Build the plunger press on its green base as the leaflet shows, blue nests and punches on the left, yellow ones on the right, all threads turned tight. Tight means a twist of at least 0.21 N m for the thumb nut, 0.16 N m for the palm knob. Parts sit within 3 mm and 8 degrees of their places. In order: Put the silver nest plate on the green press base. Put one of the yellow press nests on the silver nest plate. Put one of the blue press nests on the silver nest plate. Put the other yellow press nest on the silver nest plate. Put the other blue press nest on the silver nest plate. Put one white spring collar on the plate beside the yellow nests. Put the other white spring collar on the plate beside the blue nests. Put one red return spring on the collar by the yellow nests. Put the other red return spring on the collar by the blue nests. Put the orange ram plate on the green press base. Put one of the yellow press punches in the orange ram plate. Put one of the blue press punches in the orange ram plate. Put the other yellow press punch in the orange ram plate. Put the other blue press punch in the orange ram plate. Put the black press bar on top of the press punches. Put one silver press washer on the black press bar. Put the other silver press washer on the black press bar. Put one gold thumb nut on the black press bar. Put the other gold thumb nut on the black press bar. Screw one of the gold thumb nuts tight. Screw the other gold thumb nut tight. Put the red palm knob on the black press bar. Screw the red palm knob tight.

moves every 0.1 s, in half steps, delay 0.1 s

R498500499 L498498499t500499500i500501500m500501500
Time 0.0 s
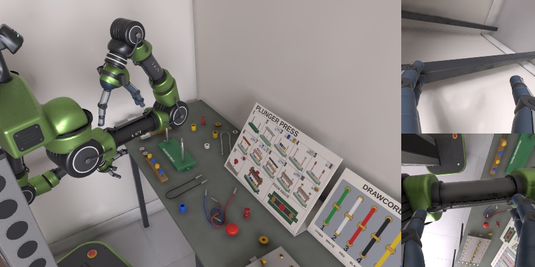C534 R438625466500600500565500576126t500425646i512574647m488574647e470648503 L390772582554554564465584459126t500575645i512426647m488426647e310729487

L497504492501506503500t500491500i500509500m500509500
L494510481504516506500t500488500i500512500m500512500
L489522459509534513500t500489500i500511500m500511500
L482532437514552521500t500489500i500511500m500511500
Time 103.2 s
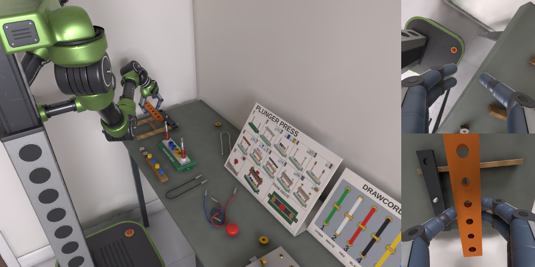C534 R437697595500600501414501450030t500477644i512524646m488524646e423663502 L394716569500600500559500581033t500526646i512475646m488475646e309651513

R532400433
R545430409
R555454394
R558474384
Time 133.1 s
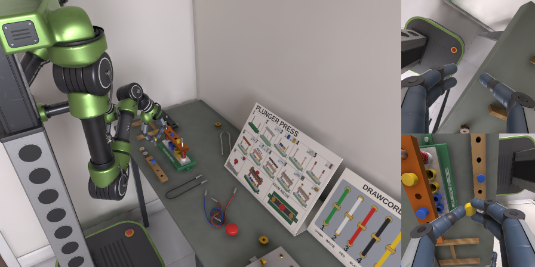C534 R451691527500600501414500450007t500488644i512513646m488511646e423679445 L394716568500600500559500581033t500526646i512475646m488475646e309651513

R592448525t500513494m500489495
R576458519
R551472512
R528484505
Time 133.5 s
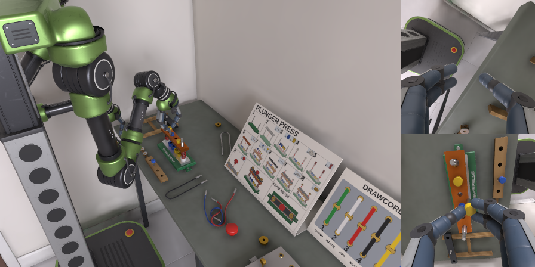C534 R466682532500600500414500450007t500488644i512512646m488511646e427679459 L395716569500600500559500581033t500526646i512475646m488475646e309651513

hold
hold
hold
R500520500498500504500
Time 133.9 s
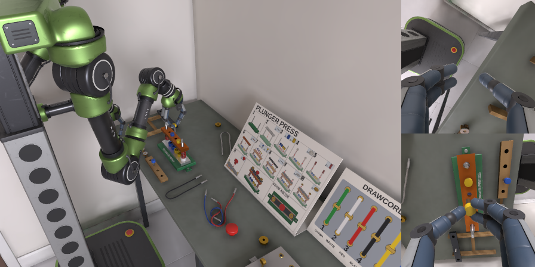C534 R470680533500600500414500450007t500488644i512512646m488511646e429678462 L395716569500600500559500581033t500526646i512475646m488475646e309651513

R500538500495500507500
R502548500493500509500
R502542498493500509500
R502532500
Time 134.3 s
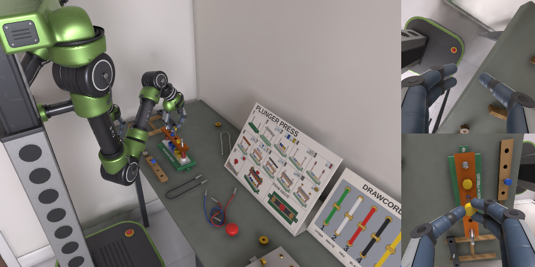C534 R470685533497600497414496450007t500488644i512512646m488511646e429678461 L395716569500600500559500581033t500526646i512475646m488475646e309651513

R500526500
R498528500
R498534498
R500534498
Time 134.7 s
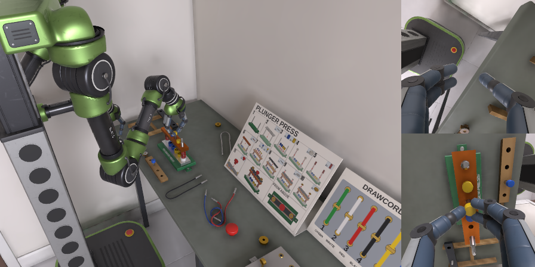C534 R470690533494600496414493450007t500488644i512512646m488511646e428678460 L395716569500600500559500581033t500526646i512475646m488475646e309651513

R500530498
R500518498
Rt500512495m500488495
hold
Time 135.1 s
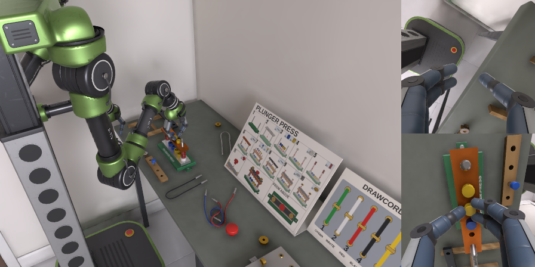C534 R470695533494600496414493450007t500488644i512512646m488511646e427679457 L395716569500600500559500581033t500526646i512475646m488475646e309651513

hold
Rt500506498i500493498m500494498
Rt500501500i500500501m500499500
Rt500499500i500501500m500501500
Rt500497500i500502500m500503500
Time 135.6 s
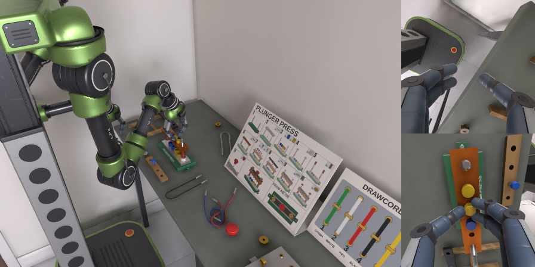C534 R470695533495600496414493450009t500487644i512514647m488512646e427679457 L395716568500600500559500581033t500526646i512475646m488475646e309651513

Rt500496500i500503499m500503499
Rt500492501i500507500m500508500
Rt500490501i500508500m500509500
Rt500489502i500506501m500507501
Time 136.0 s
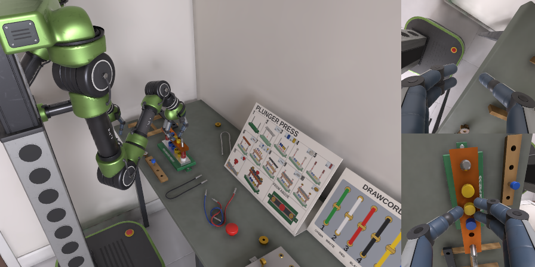C534 R470695533495600496414493450019t500482644i512518646m488517646e427679457 L395716568500600500559500581033t500526646i512475646m488475646e309651513

R500500500t500496501
Ri500501500
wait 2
R500486500
R500462500
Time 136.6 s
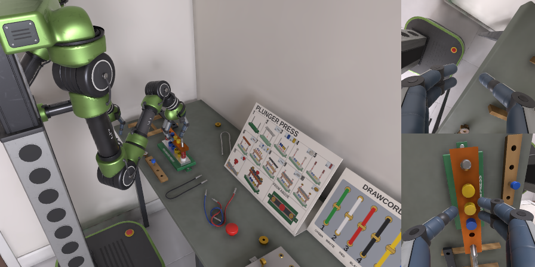C534 R470695533495600496414493450029t500476646i512523647m488522647e427679457 L395716569500600500559500581033t500526646i512475646m488475646e309651513

R487446490
R465442474502500498500
R437468454502500496500
R417506438505500495500
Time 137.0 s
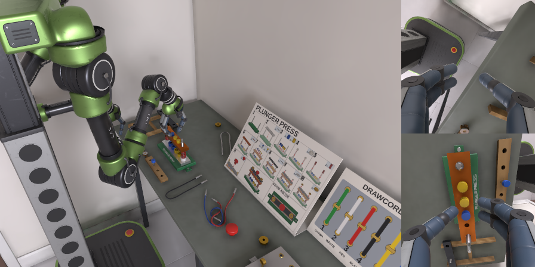C534 R467687531495600497414494450029t500476646i512523647m488522647e427679459 L395717569500600500559500581033t500526646i512475646m488475646e309651513

R405544432505500495500
R407570432503500494500
R422578444502500496500
R447580459
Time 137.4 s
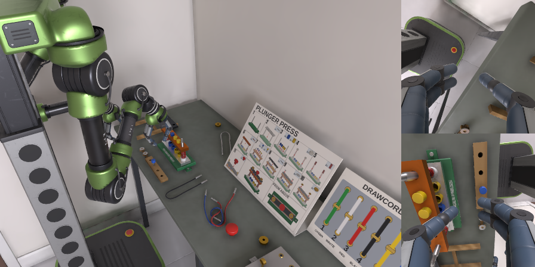C534 R452694520499600499414499450029t500476646i512523647m488522647e421679440 L394716568500600500559500581033t500526646i512475646m488475646e309651513

R469566476502498498500
hold
hold
R500504500
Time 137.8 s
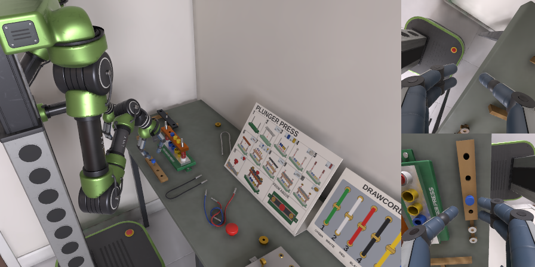C534 R446704516501600500414501449029t500476646i512523647m488522647e421676426 L395716568500600500559500581033t500526646i512475646m488475646e309651513

hold
hold
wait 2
R500516500500502502500t500502500i500499500m500498500
R498530500t500509497i500494498m500493498
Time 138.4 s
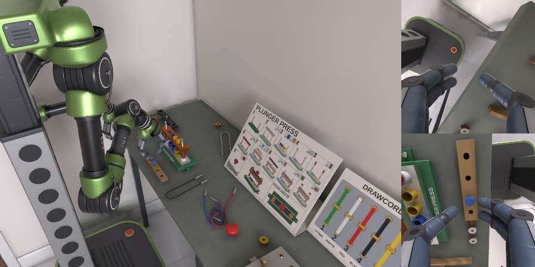C534 R446704516500600500414500449029t500476646i512523647m488522647e421676426 L395716568500600500559500581033t500526646i512475646m488475646e309651513

R498538500t500503499i500498499m500498499
R498536500t500509497i500492498m500493498
R500530500t500500501i500500501m500500501
R500526500t500505499i500496500m500496500
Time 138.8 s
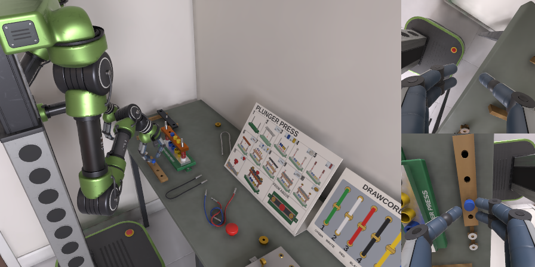C534 R446710516500600500414500450016t500484643i512517645m488517645e420676425 L395716568500600500559500581033t500526646i512475646m488475646e309651513

Rt500495502i500503501m500504501
R500508498m500503501
Ri500503501
hold
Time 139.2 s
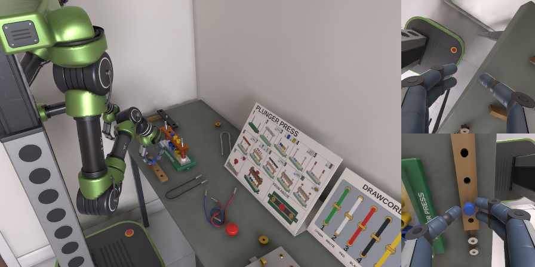C534 R446713516500600500414500450021t500481645i512519646m488519646e420675424 L395716568500600500559500581033t500526646i512475646m488475646e309651513

hold
Rt500504500i500496500m500496500
Ri500495500m500495500
Rt500505500i500495500m500495500
Rt500504500i500495500m500495500
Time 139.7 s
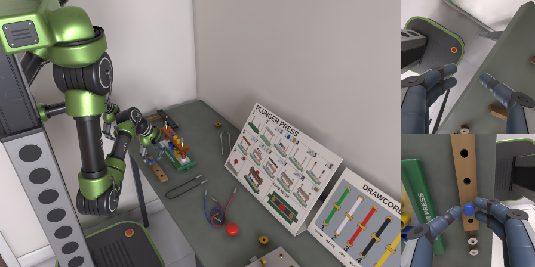C534 R446713516500600500414500450016t500483645i512516647m488516647e420675424 L395716568500600500559500581033t500526646i512475646m488475646e309651513

Rt500503499i500497499m500497499
Rt500512495i500491496m500490496
Rt500519491i500486494m500485494
Rm500486494
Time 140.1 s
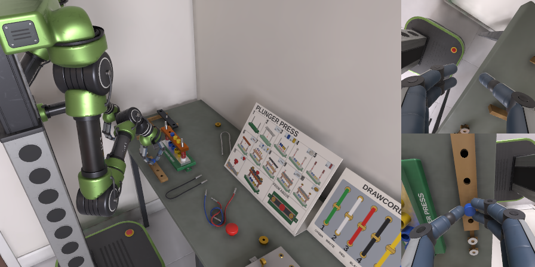C534 R446713516500600500414500450008t500487644i512512645m488512646e420675424 L395716568500600500559500581033t500526646i512475646m488475646e309651513

Rt500515493i500487495m500486494
hold
R500496500i500488495
R500480500t500514494m500487495
R500458502
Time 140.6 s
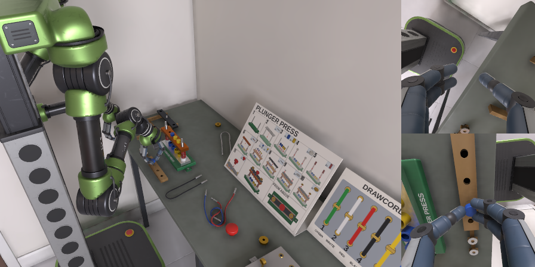C534 R446713516500600500414500450007t500488644i512512645m488512646e420675424 L395716568500600500559500581033t500526646i512475646m488475646e309651513

R502430504t500513494
R507410511
R520402535
R535408561
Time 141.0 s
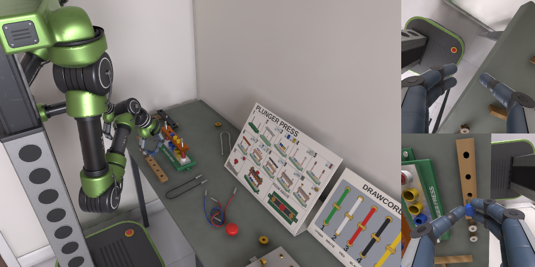C534 R447701517500600500414500450007t500488644i512512645m488512646e421676427 L394716568500600500559500581033t500526646i512475646m488475646e309651513

R546420584
R553430597
R554440601
R555446597
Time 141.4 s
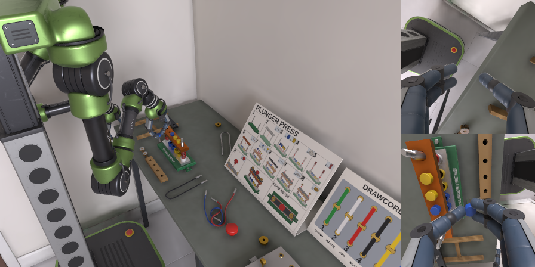C534 R454688531499600500414499450007t500488644i512512645m488512646e423679448 L395716569500600500559500581033t500526646i512475646m488475646e309651513

R546456582
R535464563
R522478537
hold
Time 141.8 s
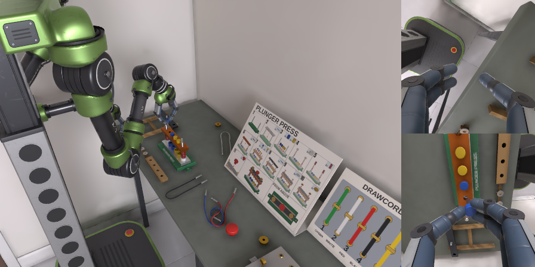C534 R462681544499600500414499450007t500488644i512512645m488512646e429677468 L395717569500600500559500581033t500526646i512475646m488475646e309651513

hold
hold
hold
R500518500500500504500t500512495i500489496m500488495
R500538500497500510500
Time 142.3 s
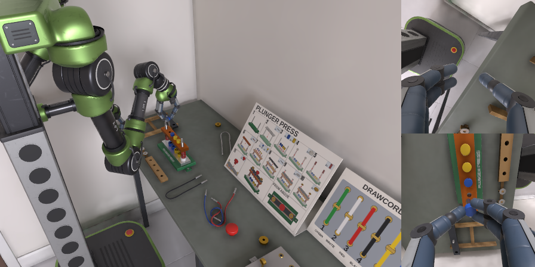C534 R463680546500600500414500450007t500488644i512512645m488512646e429676471 L395716569500600500559500581033t500526646i512475646m488475646e309651513

R502546498497500512500
R502542496497500510500
R502532498
R500526498
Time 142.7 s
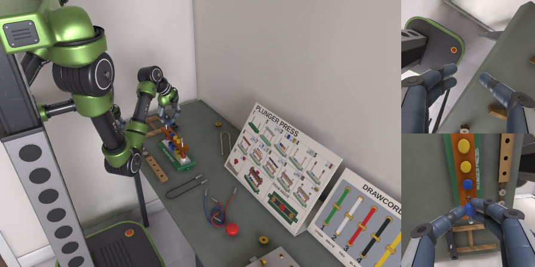C534 R463686546494600498414494450007t500488644i512512646m488512646e430677469 L395716569500600500559500581033t500526646i512475646m488475646e309651513

R500528500t500511495
R498532498i500490496
R498534498
R500528498
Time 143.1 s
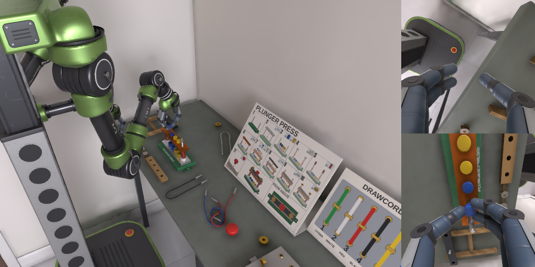C534 R463691546493600498414493450007t500488644i512512646m488512646e429677467 L395716569500600500559500581033t500526646i512475646m488475646e309651513

R500518498
hold
hold
hold
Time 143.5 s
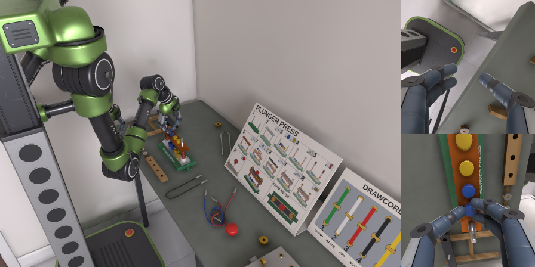C534 R463695546493600498414493450007t500488644i512512646m488512646e428678465 L395716569500600500559500581033t500526646i512475646m488475646e309651513

Rt500509497i500492497m500491497
Rt500503499i500497499m500497499
Rt500499500i500501500m500501500
Rt500498500i500502500m500502500
Rt500497500i500503500m500503500
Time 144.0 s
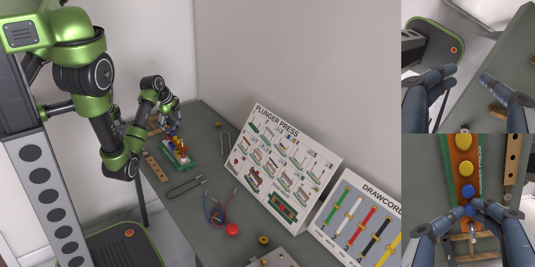C534 R463695545493600498414493450009t500487644i512513646m488513646e428678465 L395716569500600500559500581033t500526646i512475646m488475646e309651513

Rt500496500i500504500m500504500
Rt500485501i500514500m500514500
Rt500478501i500516500m500516500
R500500500t500484501i500512500m500512500
